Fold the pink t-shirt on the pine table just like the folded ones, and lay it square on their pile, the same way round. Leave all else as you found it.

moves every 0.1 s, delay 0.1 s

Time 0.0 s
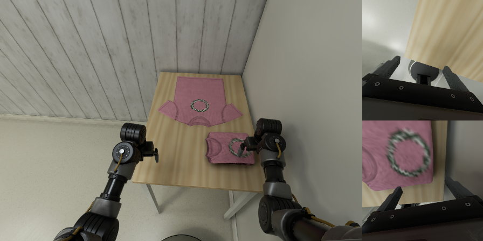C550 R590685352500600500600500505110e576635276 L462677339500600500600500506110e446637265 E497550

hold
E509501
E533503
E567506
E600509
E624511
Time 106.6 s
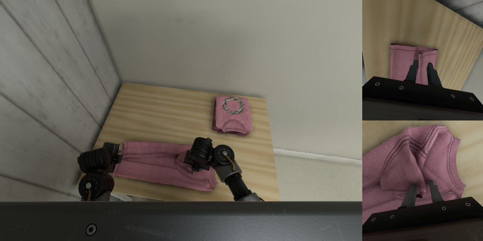C558 R523699311500600500595500469032e563639250 L434680319496591542517459590024e445638220 E500558

hold
R500500500500500500497
hold
R500500500500500500497
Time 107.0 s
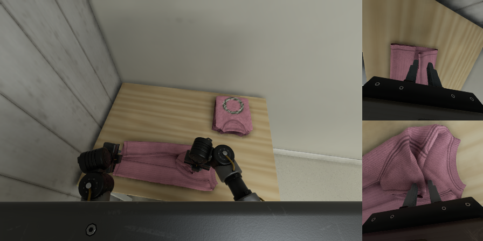C558 R523699311500600500595500469027e563639250 L434680319496591542517459590024e445638220 E500558

hold
R500500500500500500497
hold
R500500500500500500497
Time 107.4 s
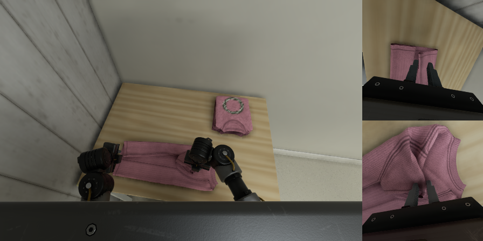C558 R523699311500600500595500469021e563639250 L434680319496591542517459590024e445638220 E500558

hold
R500500500500500500497
hold
R500500500500500500497
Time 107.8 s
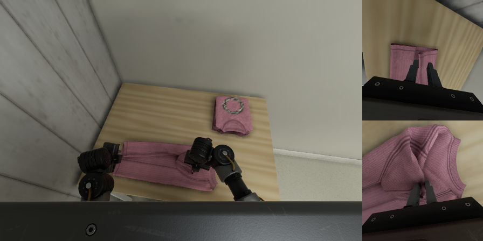C558 R523699311500600500595500469015e563639250 L434680319496591542517459590024e445638220 E500558

hold
R500500500500500500497
hold
R500500500500500500497
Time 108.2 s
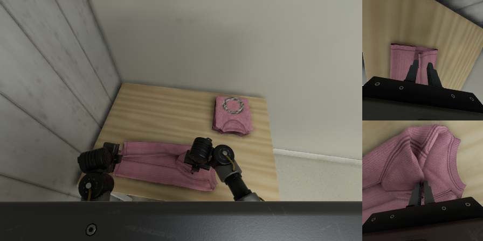C558 R523699311500600500595500469009e563639250 L434680319496591542517459590024e445638220 E500558

hold
R500500500500500500497
hold
hold
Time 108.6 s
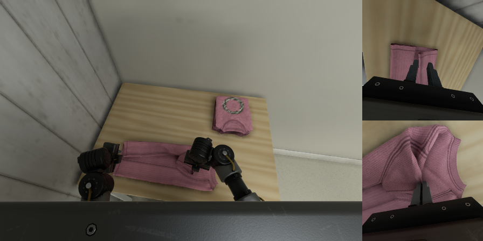C558 R523699311500600500595500469002e563639250 L434680319496591542517459590024e445638220 E500558

R500499499500500500507
hold
R500500500
hold
hold
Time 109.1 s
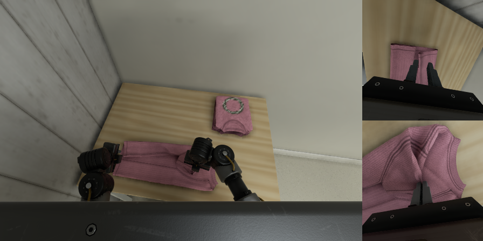C558 R523699311500600500595500469003e563639250 L434680319496591542517459590024e445638220 E500558

hold
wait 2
R500497498501502502490
R499493497503503505500
R499492496504504506500
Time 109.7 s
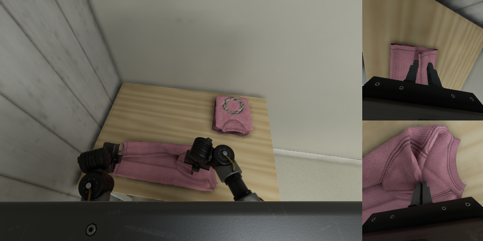C558 R523699311499600501595501468003e563640249 L434680319496591542517459590024e445638219 E500558

R499492496504505507500
R499494494504506508500
R497495494504507508500
R498498494504507508500
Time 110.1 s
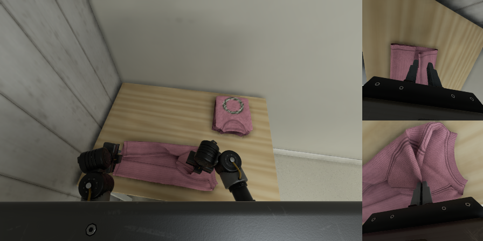C558 R523696309489599507591513462002e563640241 L434680319496591542517459590024e445638220 E500558

R498499494504507509500
R498500492504506509500
R498500492504506509500
R498500492504506509500
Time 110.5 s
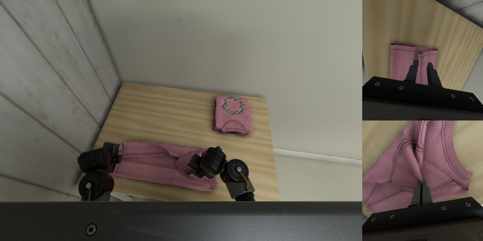C558 R522695306478597513585526454002e566640233 L434680319496591542517459590024e445638219 E500558

R498500493503506508500
R497500494503506507500
R498501494503505506500
R499500496502503504500
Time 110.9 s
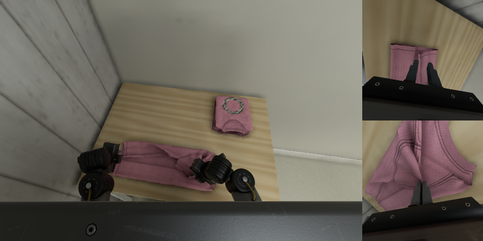C558 R521695304470593519578536449002e571640226 L434680319496591542517459590024e445638220 E500558

hold
hold
hold
hold
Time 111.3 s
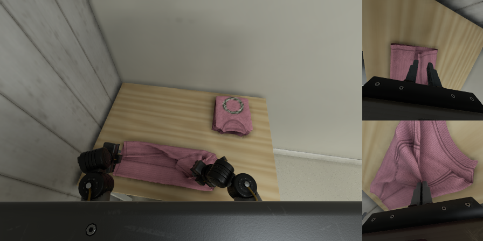C558 R520695303466591523574541447002e572639224 L434680319496591542517459590024e445638220 E500558

hold
L503504503497500500500
L506508506494500500500
L506511508492500499500
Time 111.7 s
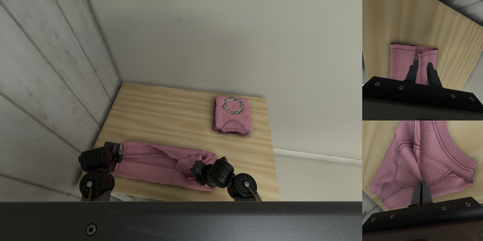C558 R520695303466591523575541447002e572639224 L435681320496592539517462591024e443639221 E500558

L506513509490499499500
L508514508489499499500
L508514507489499500500
L508515506489499499500
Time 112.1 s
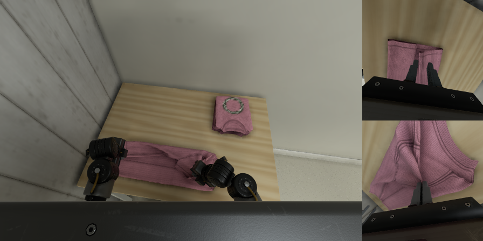C558 R520695303466591523575541447002e573639224 L438687323497597526516475595024e436640230 E500558

L506515506488498498500
L507517506487497498500
L506517505487496498500
L504516503489496498500
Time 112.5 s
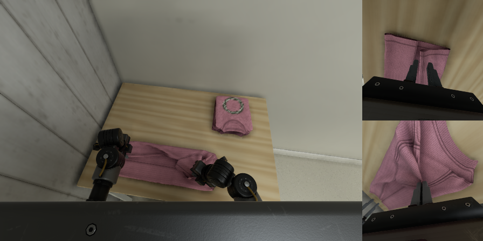C558 R520695303466591523575541447002e573639224 L440693325498599511512489599024e438640242 E500558

L502515501493496498500
R500500499 L501514499497497499500
L500513499499497500500
L500508499
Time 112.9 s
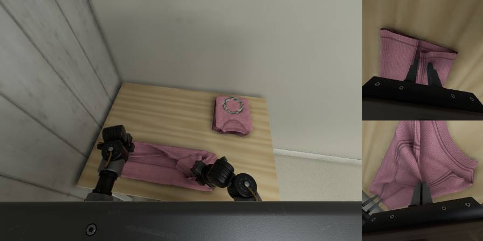C558 R520695302466591523575541447002e573639224 L441699326501600500507500600024e441640249 E500558

L500503500
hold
hold
L500500500501500500497
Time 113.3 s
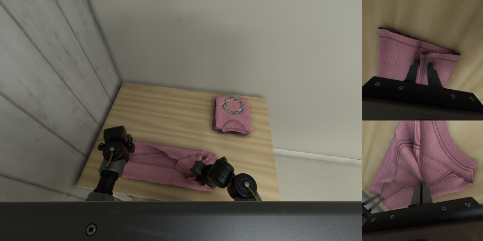C558 R520695302466591523575541447002e573639224 L441701326500600500505500600024e441640249 E500558

hold
L500500500500500500500
hold
L500500500500500500497
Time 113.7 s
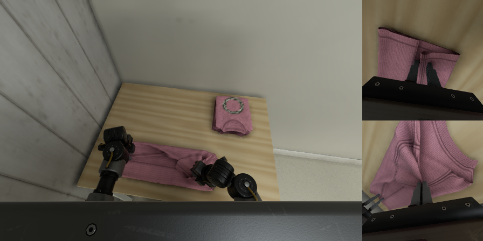C558 R520695302466591523575541447002e573639224 L441701326500600500505500600021e441640249 E500558

hold
L500500499500500500497
hold
L500500500500500500497
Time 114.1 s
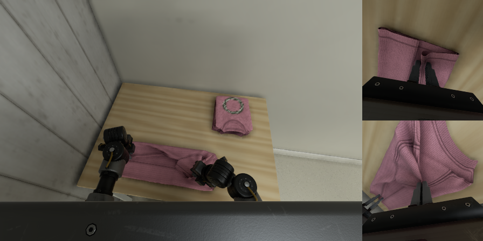C558 R520695302466591523575541447002e573639224 L442701326500600500505500600015e441640249 E500558

hold
L500500500500500500497
L500500500
L500500500500500500497
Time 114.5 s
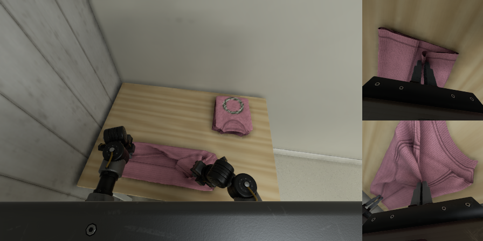C558 R520695302466591523575541447002e573639224 L441701326500600500505500600008e441640249 E500558

hold
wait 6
L499497501503501501500
R501500500 L498494502506502502500
L497492502508502502500
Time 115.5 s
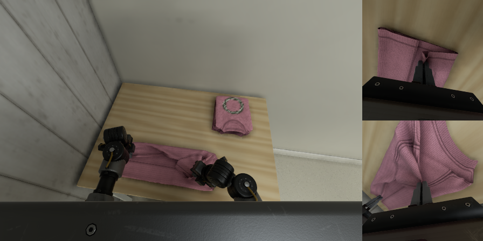C558 R520695302466591523575541447002e573639224 L441701326500600502506498600003e441640248 E500558

R501500500 L497492503509502502500
L496495503510502502500
R501500501 L496497504510503502500
R502500501 L496499504510503502500
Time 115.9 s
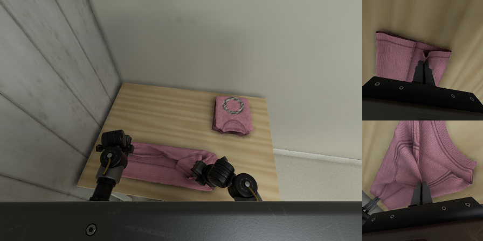C558 R521695303466591523575541447002e573639224 L440698327497599512509488599003e439640243 E500558

L495500505511503503500
R502501500 L494501505511503503500
Re503500502 L494500505510503503500
R502501500 L495501505509503502500
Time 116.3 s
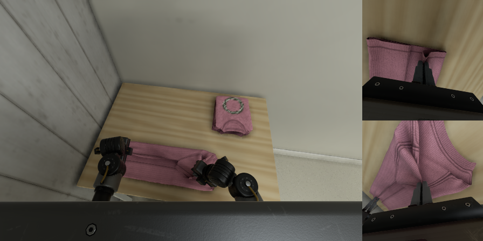C558 R521695303466591523575541447002e572639224 L438698329494596529514472595003e439640237 E500558

R501501501 L496501505508502502500
R501501501 L497501503
L499500501502501501500
hold
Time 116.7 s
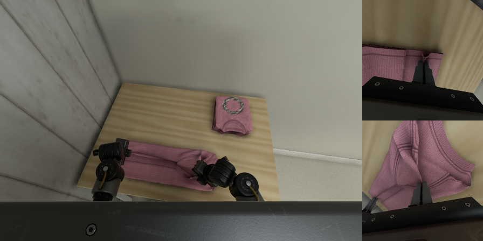C558 R522696303466591522575541447002e573639224 L436698331493592538518463591003e440640233 E500558

hold
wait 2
R498501501
R496501501
R494502502 L501501500
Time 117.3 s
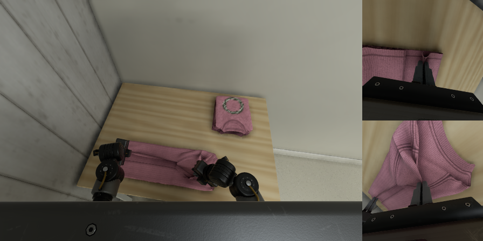C558 R522696303466591523575541447002e573639224 L436698331493592539519463591003e440640233 E500558

R495502502
R497501501
hold
hold
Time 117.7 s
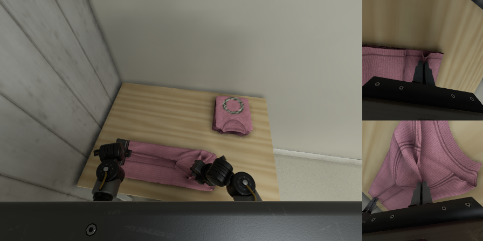C558 R520697304466591522575540447002e574639226 L437699331493592539519463591003e440640233 E500558

hold
hold
Re508500505
Re521500514
R500500501e531500522
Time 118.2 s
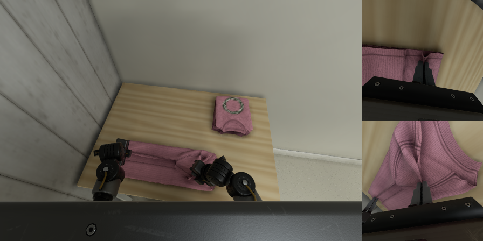C558 R520697304466591523575541447002e575639226 L437699331493592539519463591003e440640233 E500558

Re534498527
Re532496528
Re532494530
Re530493532
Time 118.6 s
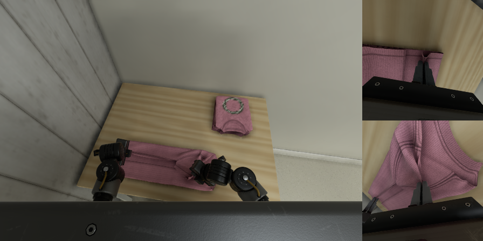C558 R520697304467591523575540447002e588639236 L437699331493592539519463591003e440640233 E500558

Re527492533
Re525490534
Re523488535
Re520487535
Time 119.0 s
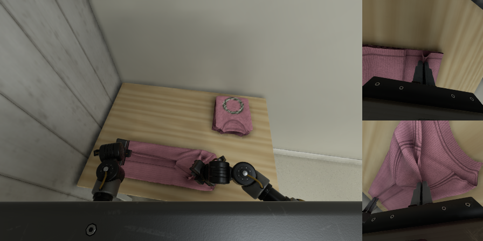C558 R520697304467591523575540447002e599635250 L437699331493592539519463591003e440640233 E500558

R500500499500499500522e515488529 L500500500500500500521
R500498499e508493516 L500499499
L500497499
R501497500 L500497499
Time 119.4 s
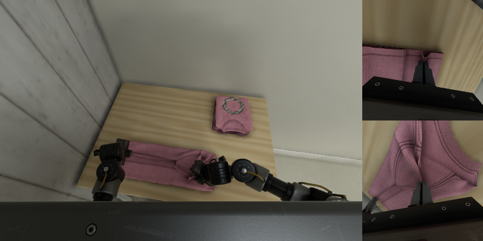C558 R520697304467591523575541448003e605631261 L437699331493592539519463591003e440640233 E500558

R503496499 L499496497
R507494496 L499496491
R510493493 L499494488
R511490493 L500491487
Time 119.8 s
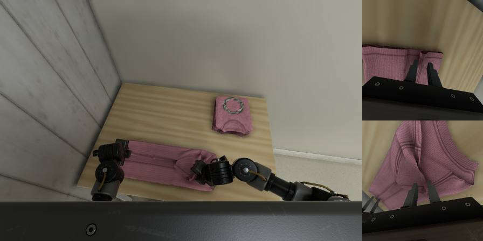C558 R521695303466591523575541448024e607630261 L437697330493592539519463591024e439640231 E500558

R509488495 L501489490499502501500
R507487498 L503488494496505502500
R505485501500501499500 L504486498495508502500
R503484503501501498500 L505484499495509502500
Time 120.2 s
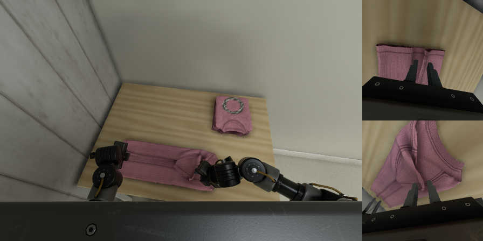C558 R525691301466591523575541448024e610629260 L437694326493592538521464591024e436640228 E500558

R503483504 L508483498494509502500
R502482504501500499500 L509482498494508503500
R502482506501500498500 L509482499495507502500
R501484507 L508483498496506502500
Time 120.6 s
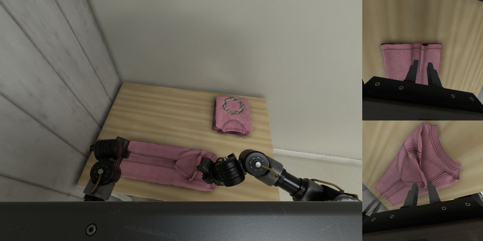C558 R526683302468592525575540448024e610629263 L440686325494595531534473590024e428639233 E500558

R501487507500501499500 L507486499497505501500
L504493499498503501500
hold
R501501499
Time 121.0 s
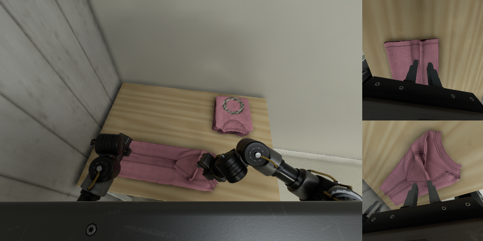C558 R527678304469592525575540447024e607628268 L443680324494596527541478588024e423639236 E500558

hold
hold
Le506501497
hold
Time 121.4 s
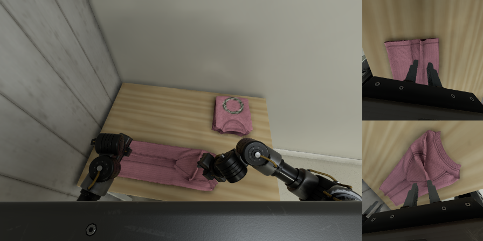C558 R527678305470592525575539447024e607628269 L443680324494596527541478588024e423639237 E500558

Le510502495
hold
Le511501497
R500499502501499499506 L501500501500501500506
